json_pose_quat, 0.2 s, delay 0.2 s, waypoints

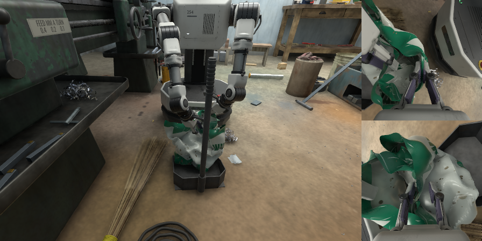R 536 27 209, -28 48 -83, 81 -35 -47, 34. L 465 66 280, -49 -46 -75, -87 34 36, 2. Camera 1303 -1 733, -85 -8 -52, -10 100 0
{"right": {"position": [0.536, 0.027, 0.209], "rotation": [0.291, -0.822, -0.490, -0.004], "gripper": 0.034}, "left": {"position": [0.465, 0.066, 0.280], "rotation": [0.355, 0.572, -0.739, 0.034], "gripper": 0.002}}

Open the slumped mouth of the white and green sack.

{"right": {"position": [0.536, 0.028, 0.207], "rotation": [0.292, -0.820, -0.492, -0.003], "gripper": 0.001}, "left": {"position": [0.466, 0.066, 0.281], "rotation": [0.352, 0.571, -0.741, 0.032], "gripper": 0.000}}
